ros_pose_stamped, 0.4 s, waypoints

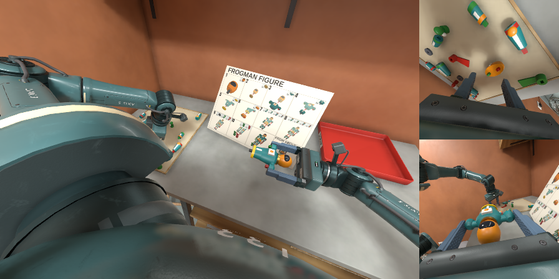R 429 155 158, -44 90 5, 90 44 0, 102. L 255 567 68, -15 40 -90, -59 -77 -24, 57. Base. Head 47 44. Camera 85 60 525, 49 53 -69, 73 -68 0
right_pose: {position: {x: 0.4290, y: 0.1555, z: 0.1577}, orientation: {x: -0.367, y: -0.585, z: -0.383, w: 0.614}}
right_gripper: {position: 0.1016}
left_pose: {position: {x: 0.2549, y: 0.5667, z: 0.0676}, orientation: {x: -0.932, y: 0.289, z: 0.136, w: 0.172}}
left_gripper: {position: 0.0572}
base: {forward: 0.0000, left: 0.0000, turn_left: 0.000}
head: {pan: 0.819, tilt: 0.767}

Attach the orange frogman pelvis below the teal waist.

right_pose: {position: {x: 0.4359, y: 0.1508, z: 0.1556}, orientation: {x: -0.431, y: -0.540, z: -0.450, w: 0.566}}
right_gripper: {position: 0.0918}
left_pose: {position: {x: 0.2547, y: 0.5682, z: 0.0725}, orientation: {x: -0.990, y: 0.078, z: 0.053, w: 0.100}}
base: {forward: -0.0005, left: -0.0001, turn_left: 0.000}
